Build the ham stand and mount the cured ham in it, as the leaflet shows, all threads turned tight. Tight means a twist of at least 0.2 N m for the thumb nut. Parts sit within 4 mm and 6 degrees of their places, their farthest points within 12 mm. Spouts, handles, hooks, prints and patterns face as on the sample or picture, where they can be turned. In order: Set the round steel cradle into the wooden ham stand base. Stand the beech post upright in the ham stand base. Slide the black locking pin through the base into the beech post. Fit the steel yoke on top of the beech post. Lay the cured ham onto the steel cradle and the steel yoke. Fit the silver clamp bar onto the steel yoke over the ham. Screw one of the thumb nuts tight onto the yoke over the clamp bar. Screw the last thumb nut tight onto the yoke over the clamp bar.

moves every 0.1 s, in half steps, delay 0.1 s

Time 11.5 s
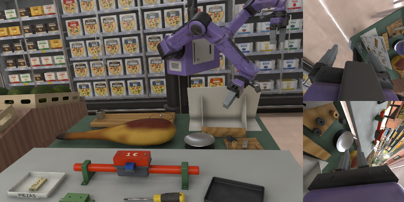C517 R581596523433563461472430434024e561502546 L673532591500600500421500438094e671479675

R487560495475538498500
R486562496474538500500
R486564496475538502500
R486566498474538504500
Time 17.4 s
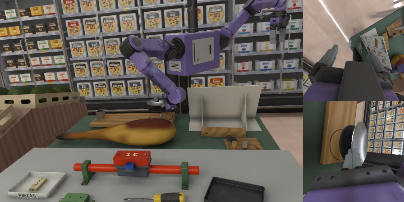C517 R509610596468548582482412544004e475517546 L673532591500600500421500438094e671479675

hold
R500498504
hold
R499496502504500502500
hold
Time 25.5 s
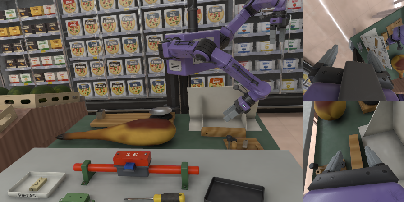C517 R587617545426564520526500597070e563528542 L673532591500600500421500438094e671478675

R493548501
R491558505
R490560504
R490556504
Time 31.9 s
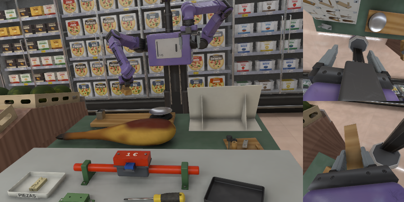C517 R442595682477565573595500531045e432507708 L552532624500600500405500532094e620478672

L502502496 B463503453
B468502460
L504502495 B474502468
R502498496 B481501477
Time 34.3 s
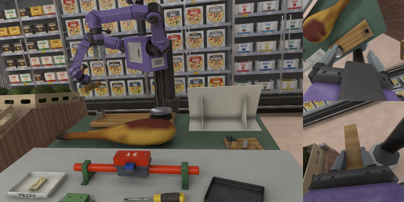C517 R372595720529564571593500462045e380507743 L421533605500600500447500585094e505478599

R507494499
hold
hold
R500498500500498500500 L499500502
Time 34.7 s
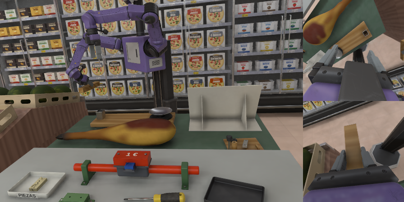C517 R371595719529564571592500462045e377507742 L419532604500600500448500585094e503478597

R496500500
hold
hold
hold
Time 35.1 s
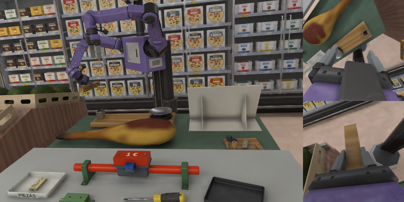C517 R370595720529564571593500462045e378507743 L418532605500600500448500585094e502478597

hold
hold
hold
B500500500
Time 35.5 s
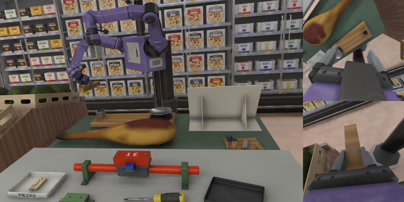C517 R371595720529564571593500462045e378507743 L418532605500600500448500585094e502478597

L498504504504502502500
L496512514512504503500
L489524526523506508500
L484532539535508510500
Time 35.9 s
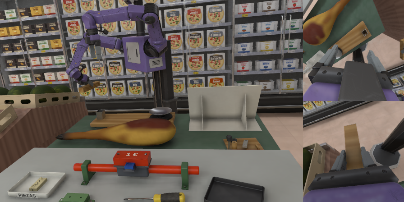C517 R371595720529564571593500462045e378507743 L418533606499600502449498586094e502479597

L477538549545510517500
L471538557553510523500
L465536561562508528500
L462528560568504535500
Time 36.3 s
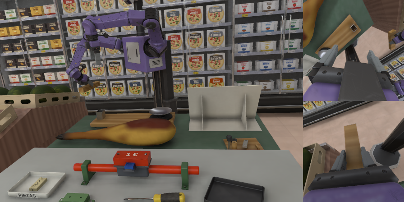C517 R371595720529564571593500462045e378507743 L414539614491596527455472585094e503486591

L456518548571496543500
L451506529572486550500
L447500501571474554500e553608457
L448496463565458556500e562612466
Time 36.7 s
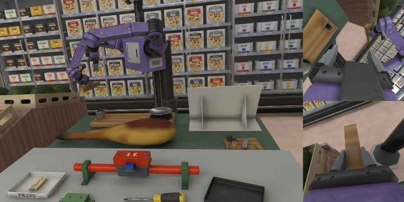C517 R371595720529564571593500462045e378507743 L406543623470572563467430564094e506501582

L454502420557442555500e579612477
L465516372545426552500e593600492
L488538330532412542500e602588504
L520564294518400529500e614570518
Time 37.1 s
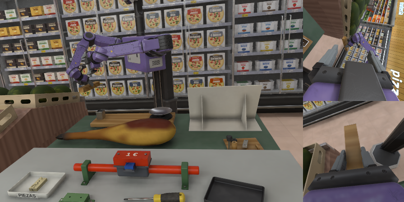C517 R371595720529564571593500462045e378507743 L397544612431530566482405525094e519520578

L560592267503392512500e620550534
L606618256491390492500e624534546
Re502498496 L657638258481390472500e618508555
L710650261478392454500e612488563
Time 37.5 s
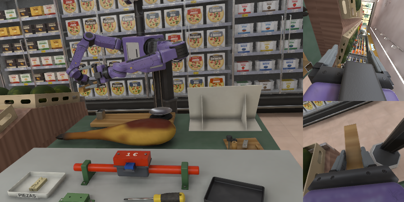C517 R371595720529564571593500462045e378507743 L405558573403518513483402509094e539530583

Re501498498 L775670245486388435500e593460561
L851682236501382420500e577446559
L897660267514386421500
L926620316519390424500
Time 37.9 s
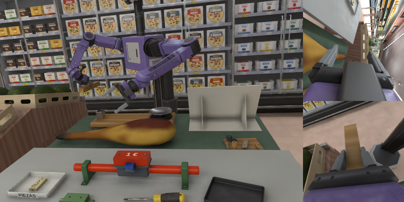C517 R371595720529564571593500462045e378507743 L449587529427547451449414494094e556526593

L927568375522400429500
L904514428522408433500
L867472471520420437500e503434523
L795460497520442437500e493452510
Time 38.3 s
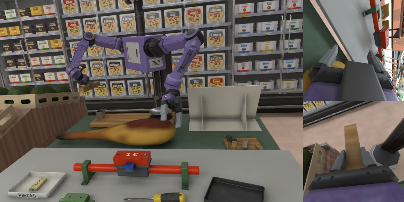C517 R371595720529564571593500462045e378507743 L523603503493574433436445446094e562514600

L702470505520468437500e487480495
L620492505522490442500e486508483
L566504502521500450500e487520479
L540506502519502460500e489524480
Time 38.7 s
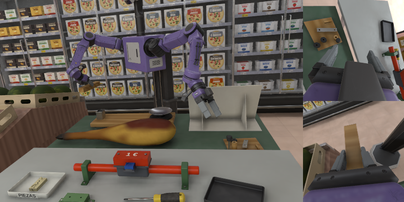C517 R371595720529564571593500462045e378507743 L565598503537575445437477426094e560509600

L527504503515502469500e491518485
L518502503510502481500e495514491
L510500502505502489500
L504500502
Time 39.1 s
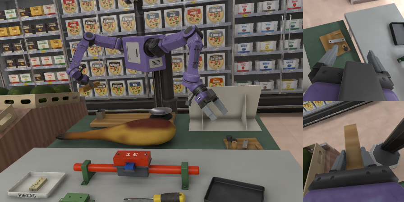C517 R371595720529564571593500462045e378507742 L571599503552571452433499426094e559513597

hold
hold
L502518501
L502540501500500500460
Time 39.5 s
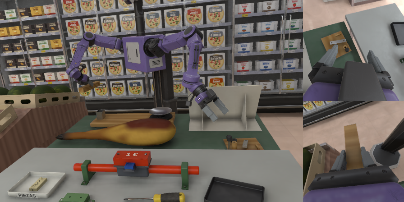C517 R371595720529564571593500462045e378507743 L571599504552571452433500426094e559513597

L500572500500500500460
L500590500500500500460
L500588500500500500486
L500568500
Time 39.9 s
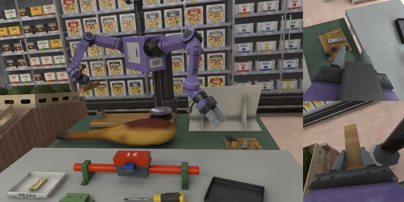C517 R371595720529564571593500462045e378507743 L572609504552571453433500426048e556518594

L499538502500500500500
L499516502
hold
hold
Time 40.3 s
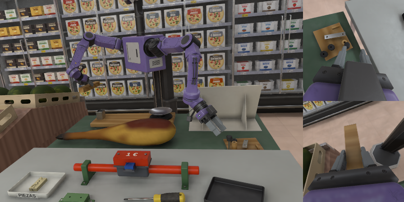C517 R371595720529564571593500462045e378507743 L572618503553571453433500426044e553523591

hold
L508502501
L516506504500498500500
L529514508500496500500
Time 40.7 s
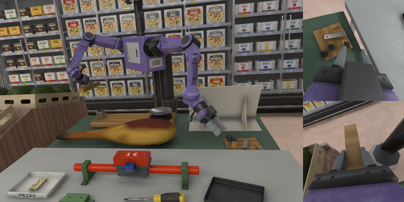C517 R371595720529564571593500462045e378507743 L573619504553571453433500425044e553523591

L537522509500494500500
L540530502
L536532491
L527528488
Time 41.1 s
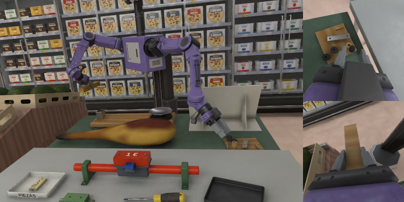C517 R371595720529564571593500462045e378507743 L578623505554571454435500424044e553525590

L518518488
L509510495
hold
hold
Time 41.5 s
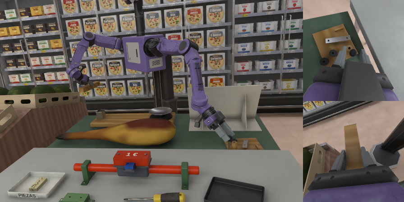C517 R371595720529564571593500462045e378507743 L581626503554571454435500424044e550529588

L500498500500500500460
L501500498500500500460
L501500498500500500460
L500500500500500500480
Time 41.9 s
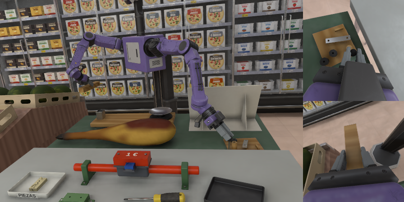C517 R371595720529564571593500462045e378507743 L581626503554571454435500424020e550529588

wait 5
R502498490496496498500 L502488501
R508498477492492494500 L502476501
R514498458482484490500 L502452501
R518498442476478485500 L497438503502498501500
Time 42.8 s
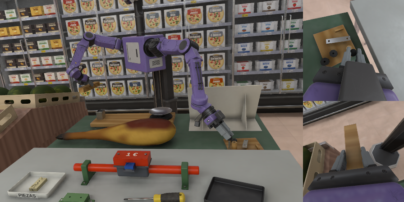C517 R371595718528565570593498464045e378507742 L581624503554571454435500424020e551528589

R521496431472474484500 L486430513502492501500e522452520
R522494429470472483500 L470436529504486502500
R521494426468472482500 L448448552505476504500
R520494428468474482500 L427456569508468506500
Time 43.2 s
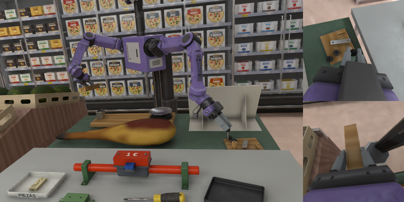C517 R375594705524575562597483483045e378508740 L578612506556572458439501420020e556518594

R520492428468474482500 L414466585509460508500
R522492429468474482500 L407470591509458508500
R522490429468472482500 L404476594508456508500
R522490429468472484500 L403476596506454507500e493488497
